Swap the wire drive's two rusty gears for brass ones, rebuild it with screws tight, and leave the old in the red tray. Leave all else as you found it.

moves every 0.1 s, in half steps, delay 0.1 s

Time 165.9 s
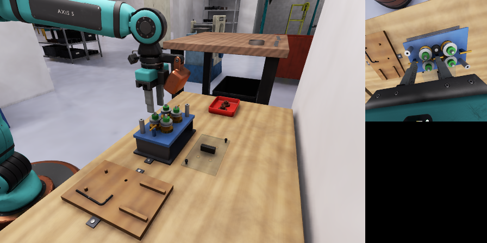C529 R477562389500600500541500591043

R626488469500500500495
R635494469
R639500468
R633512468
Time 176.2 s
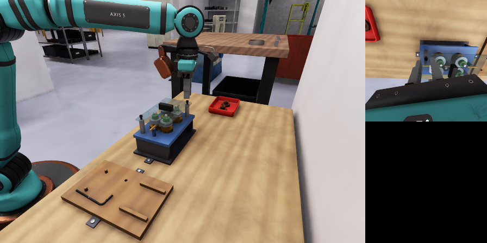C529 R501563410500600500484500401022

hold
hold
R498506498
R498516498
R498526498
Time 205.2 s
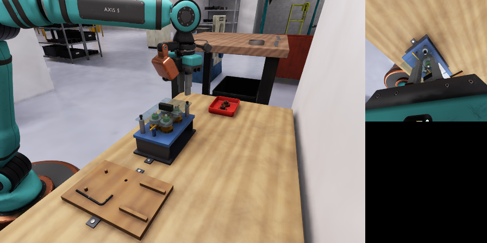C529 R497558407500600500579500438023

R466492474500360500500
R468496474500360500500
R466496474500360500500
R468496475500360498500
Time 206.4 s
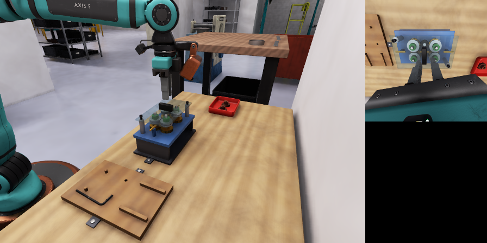C529 R483558396500600500510500599023

R466498475500360500500
R468498474500360500500
R466496474500360500500
R466496475500362500500
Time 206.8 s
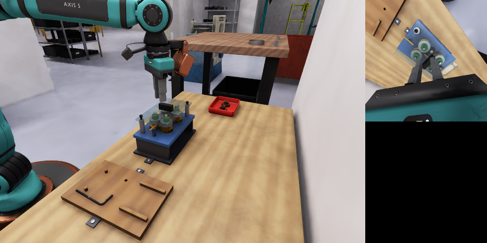C529 R478558392500600500440500580023

R467498473501362501500
R468498475501362502500
R466498475500360500500
R467500476500360500500
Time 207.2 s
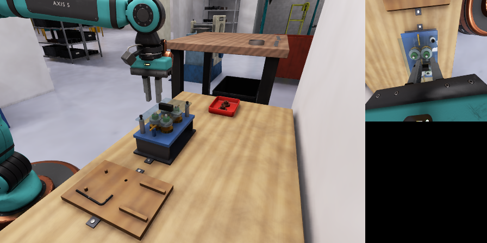C529 R474558388500600500402500519023

R466502474500360500500
R468502474500360500500
R467506474500360500500
R468512476500366500500
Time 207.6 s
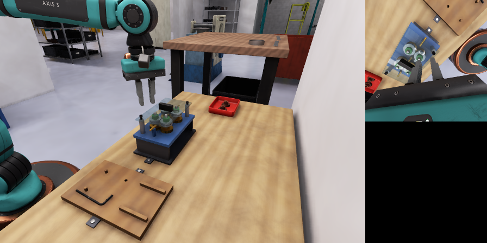C529 R469558385500600500415500447023

R475520483500394500500
R483524488498428501500
R490518494498462501500
R494510496
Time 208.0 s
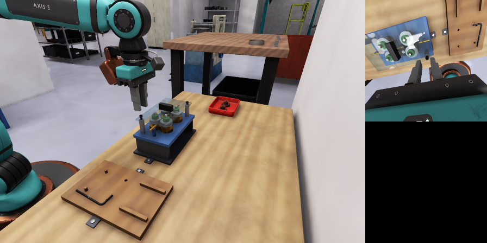C529 R465561382500600500461500408023

hold
hold
hold
R498508501
R498516501
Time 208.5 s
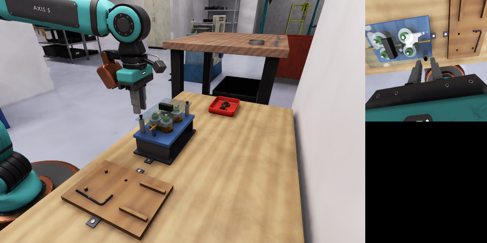C529 R465563381499600500468499405023

R498526501
R498528501
R497520499
hold
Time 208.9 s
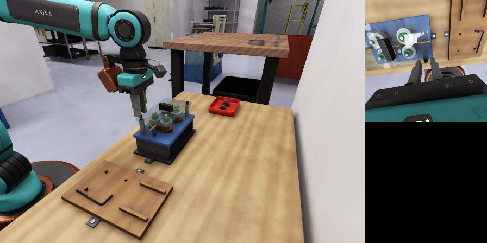C529 R465567381499600499468499405023

R497502499
hold
R498498501500500500477
hold
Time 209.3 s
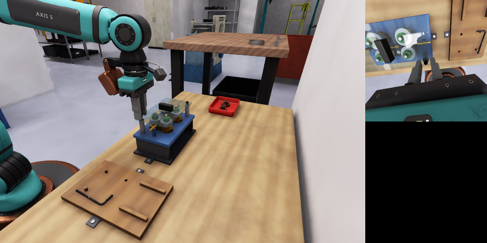C529 R465568381499600499468499405022

hold
hold
hold
hold
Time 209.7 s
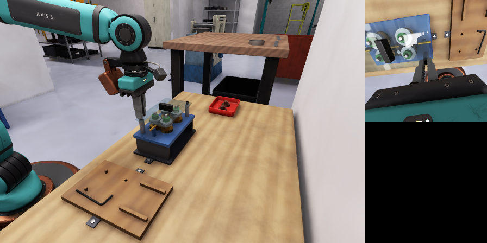C529 R465568381499600500468499405009

R497498499500546500500
R497498499500592500500
R497498499500632500500
R497498499500648500500
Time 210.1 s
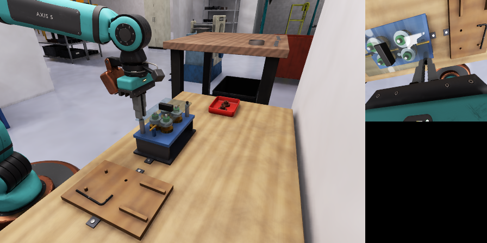C529 R465568381499600500452499412009

R497498500499654498500
R497498500498656499500
R498498499500658500500
R498498499500658500500
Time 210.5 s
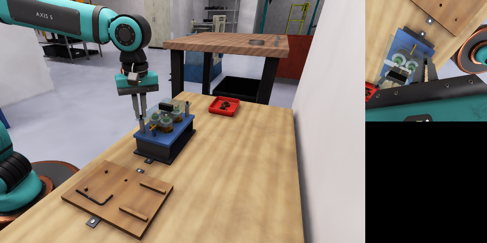C529 R465568381499600500401499483009

R498498500500658500500
R498498500500656498500
R497498499499656498500
R499498498499656498500
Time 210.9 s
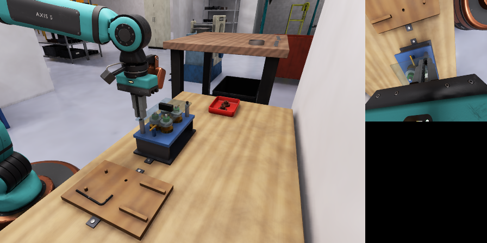C529 R465568381499600500421499562009

R499498499500656500500
R498498499500658500500
R498498499500658500500
R498498500498658500500
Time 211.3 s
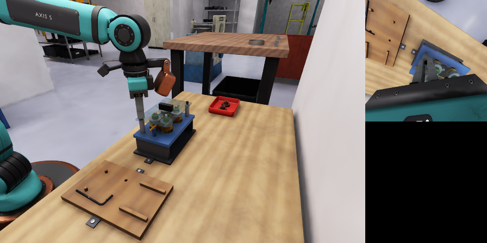C529 R465568381500600501482499598009

R498498498498656500500
R500498498498656500500
R499498498500656500500
R499498498500658500500
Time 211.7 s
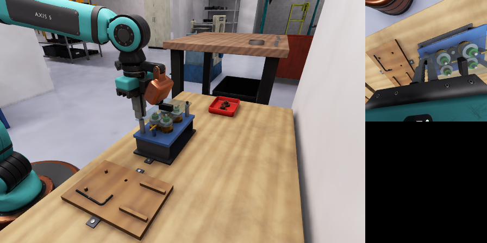C529 R465568381500600501561499579009

R498498499500658500500
R498498499499658502500
R499498498498656501500
R498498498498656502500
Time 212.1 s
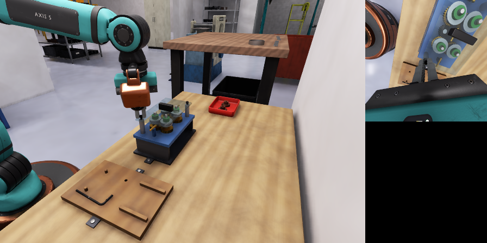C529 R465568382501600501600499507009

R498498498498656500500
R497498499500658500500
R497498499500658500500
R499498499500650500500
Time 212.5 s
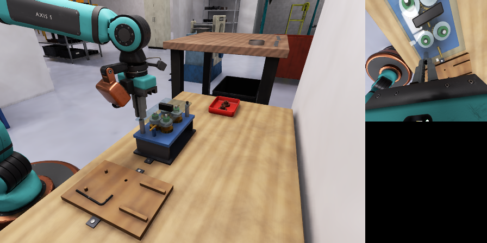C529 R465568381500600500573500431009

R498498499500610500500
R498498499500566500500
hold
hold
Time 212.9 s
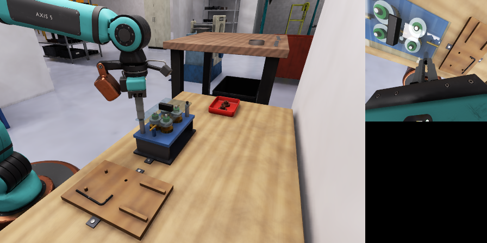C529 R465568381500600500516500401009

hold
hold
R498498498500500500510
hold
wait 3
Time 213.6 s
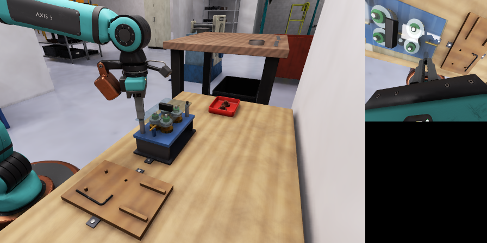C529 R465568381500600500511500401009

hold
hold
hold
R496498502500492500500
R498498500500452500500
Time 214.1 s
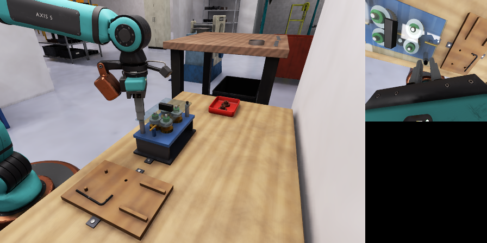C529 R465568381500600500511500401019

R498498500500408500500
R498496500500370500500
R498496499500354500500
R497496501500346500500
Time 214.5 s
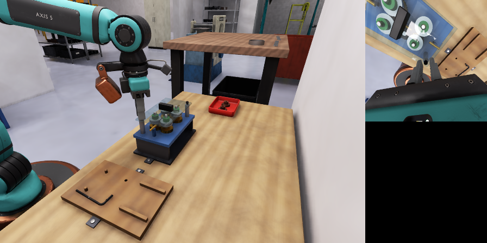C529 R465568381500600500546500411019

R497498500500344500500
R497498500500342500500
R497498499499344498500
R498498501501344498500
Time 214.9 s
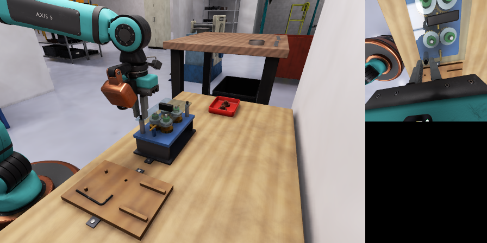C529 R465568381500600500599500483019

R498498500500344498500
R498498500500342500500
R498498499500342500500
R497496501500342500500
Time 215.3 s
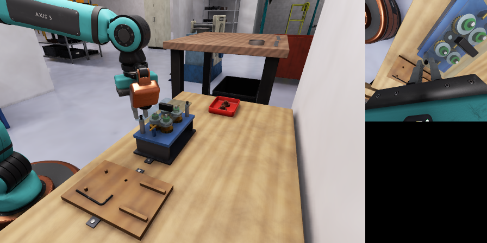C529 R465568381500600500585500553019

R497498500500344500500
R497496499502344499500
R497498499502344499500
R498498498502342500500
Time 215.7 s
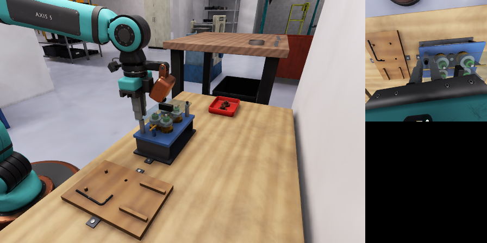C529 R465568381500600500508500600019

R498498500500342500500
R498498500500342500500
R498498499500344500500
R498498499500344500500
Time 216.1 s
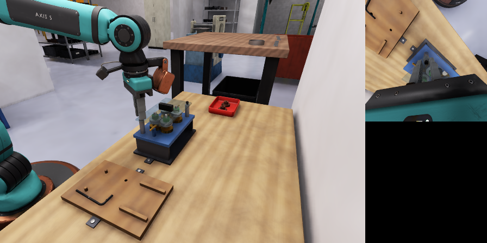C529 R465568381500600500439500579019

R497498500500344500500
R498496501500342500500
R498496501500342500500
R498496500500342500500
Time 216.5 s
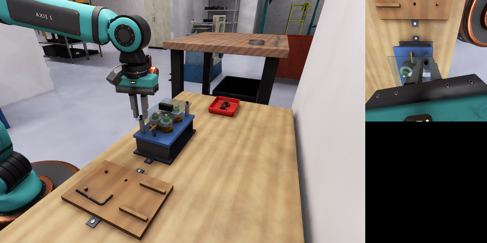C529 R465568381500600500400500508019

R498498500500344500500
R498498499500344500500
R498498499500352500500
R499498499500390500500
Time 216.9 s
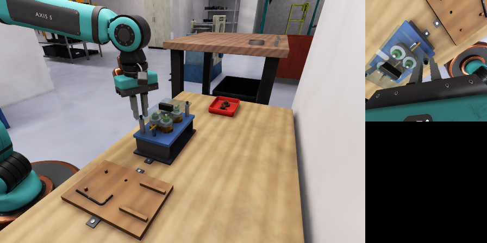C529 R465568381500600500427500432019

R497498500500434500500
hold
R498498501500490500482
hold
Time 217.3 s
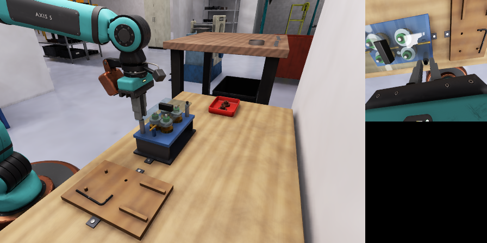C529 R465568381500600500467500405017

hold
hold
R497498499500508500500
R497498499500546500500
R497498499500592500500
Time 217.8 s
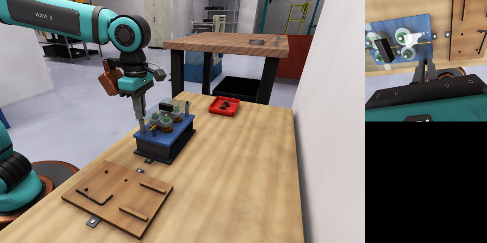C529 R465568381500600500467500405009

R497498499500630500500
R497498499500648500500
R499498498500654500500
R498498499500656500500
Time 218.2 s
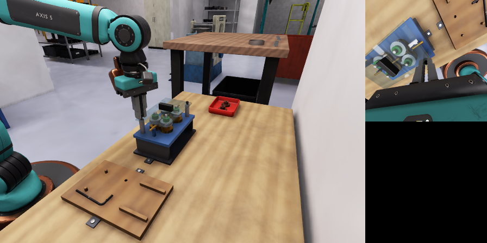C529 R465568381500600500416500445009

R498498499500656500500
R498498499500656500500
R498498500500656500500
R498498498500656500500
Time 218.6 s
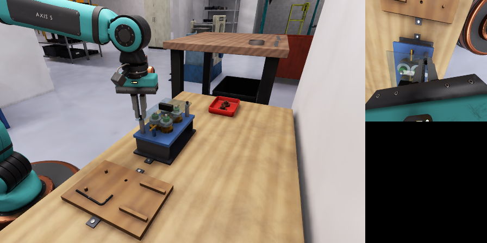C529 R465568381500600500401500514009

R497498499500658500500
R497498499500658500500
R499498499500658500500
R498498499500656500500
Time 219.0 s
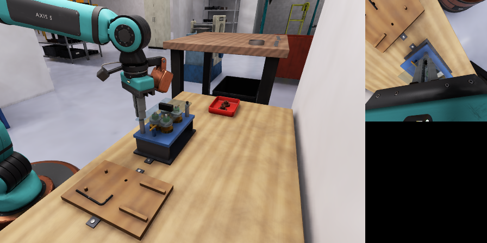C529 R465568381500600501444499583009

R498498499500656500500
R498498500498656500500
R498498498498658500500
R498498499498658500500
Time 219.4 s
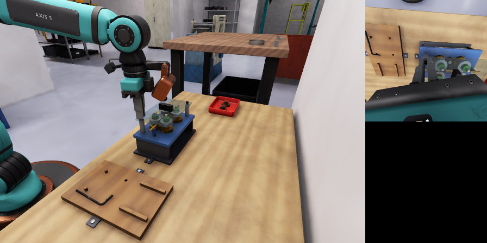C529 R465568381500600501534499594009

R499498498500658500500
R499498498500656500500
R498498499500656500500
R498498499500656500500
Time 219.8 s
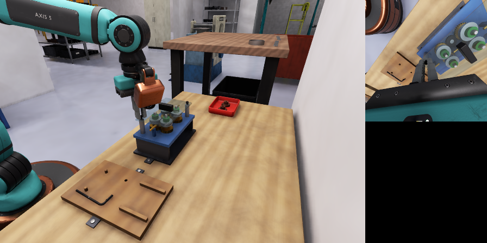C529 R465568381500600500592499538009

R498498499500658500500
R498498498500658502500
R498498498500658502500
R497498499500656500500
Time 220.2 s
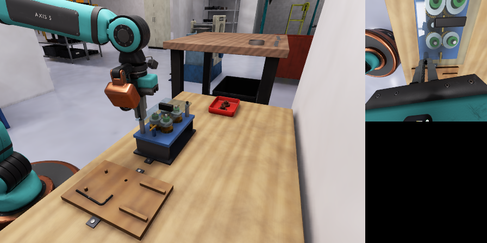C529 R465568381501600500594499467009

R499498498500656500500
R499498499500648500500
R498498499500612500500
hold
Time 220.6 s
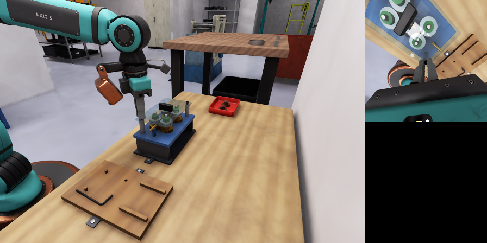C529 R465568381500600500539500408009

hold
hold
hold
hold
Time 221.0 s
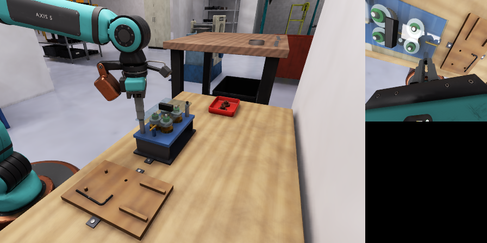C529 R465568381500600500512500401009

R498498498500500500510
hold
hold
hold
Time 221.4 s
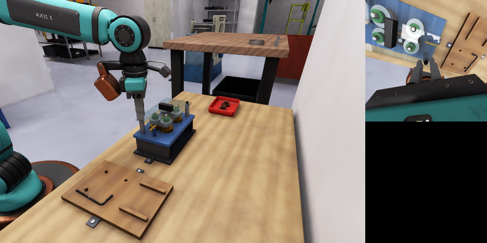C529 R465568381500600500511500401019

R498496502500492500500
R498496502500454500500
R498496500500408500500
R498498500500370500500
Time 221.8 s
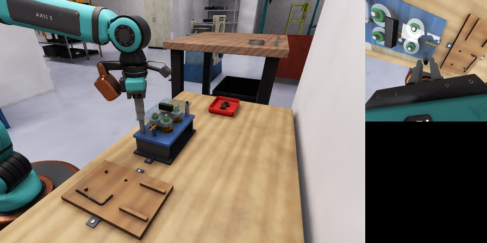C529 R465568381500600500522500402019

R498498499500352500500
R497498501500346500500
R497498500500344500500
R497498500500344500500
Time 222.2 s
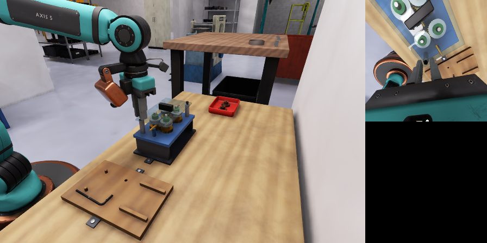C529 R465568381500600500577500436019

R497498499500344500500
R498498499499344498500
R498496500500342498500
R498496500500342498500
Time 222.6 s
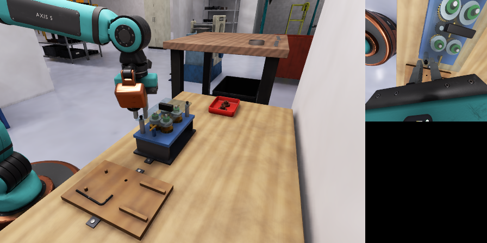C529 R465568381500600500597500524019

R498496499500342500500
R498498499500344500500
R497498500500344500500
R497498499500344500500
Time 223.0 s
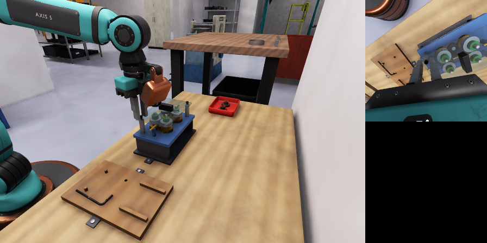C529 R465568381500600500556500583019

R498498501500342500500
R498498500500342500500
R498498500502342500500
R498498500502344500500
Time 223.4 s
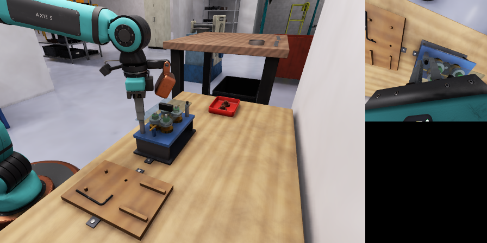C529 R465568381500600500476500597019

R498498499502344501500
R498498499500344500500
R497496500500344500500
R497496499500342500500
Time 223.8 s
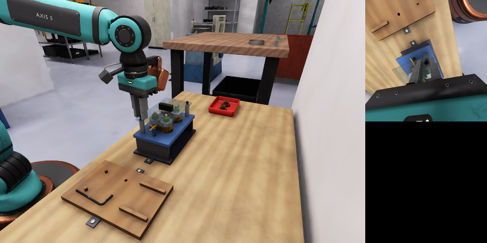C529 R465568381500600500412499548019

R498496501500342500500
R498498500500342500500
R498498500500344500500
R498498499500344500500
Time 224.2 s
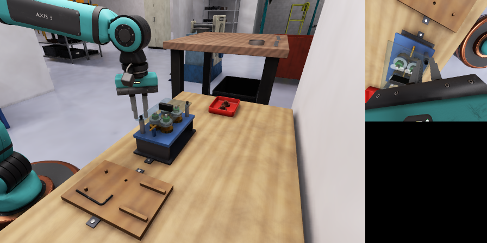C529 R465568381500600500406500467019

R498498499500352500500
R497498500500390500500
R497498500500434500500
hold
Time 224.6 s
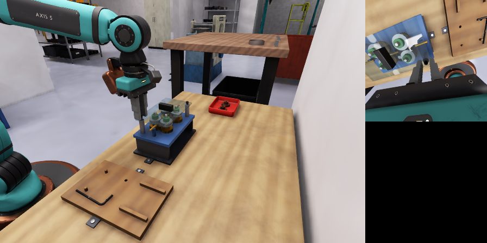C529 R465568381500600500456500410019

R497498499500490500481
hold
hold
hold
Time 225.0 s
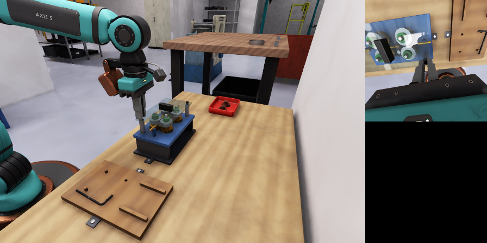C529 R465568381500600500468500405009

R497498499500508500500
R497498499500546500500
R497498499500592500500
R497498499500630500500
R497498499500648500500
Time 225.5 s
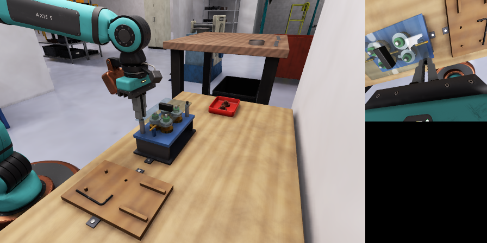C529 R465568381500600500444500417009

R497498500500654500500
R498498499500656500500
R498498499500656500500
R498498499500658500500
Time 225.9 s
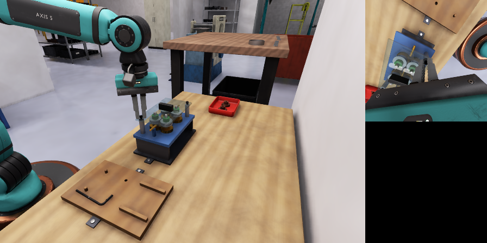C529 R465568381500600500401500483009

R498498500500658500500
R498498498500658500500
R497498499500656500500
R499498498500656500500
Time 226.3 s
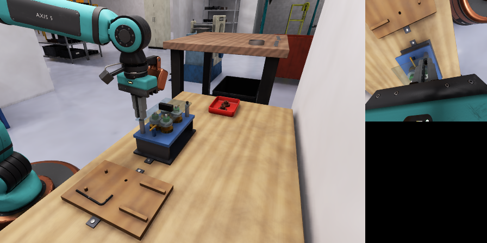C529 R465568381500600500428499570009

R499498499500656500500
R498498499500658500500
R498498499498658499500
R498498500498658500500
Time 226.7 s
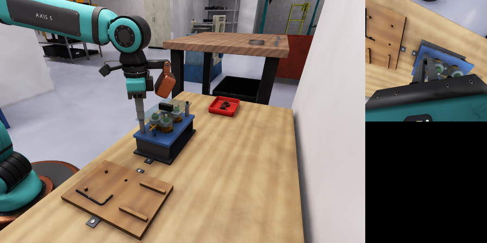C529 R465568381500600501493499600009

R498498498498656500500
R498498499498656500500
R499498498500656500500
R499498498500656500500
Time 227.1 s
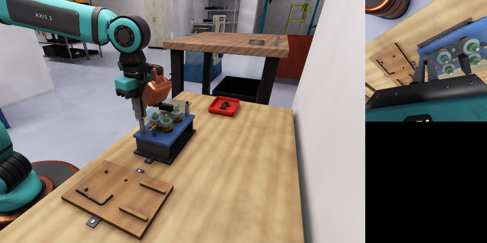C529 R465568381500600500576500565009

R498498499500658500500
R498498499500658500500
R498498499498658499500
R498498498498656500500
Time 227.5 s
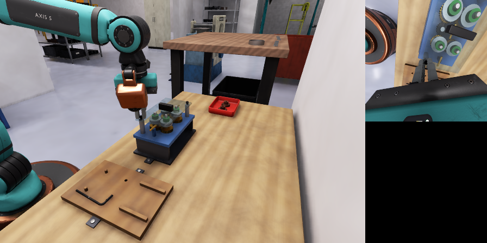C529 R465568381501600500599499487009

R498498498500656500500
R497498499500656500500
R499498498500658500500
R499498499500650500500
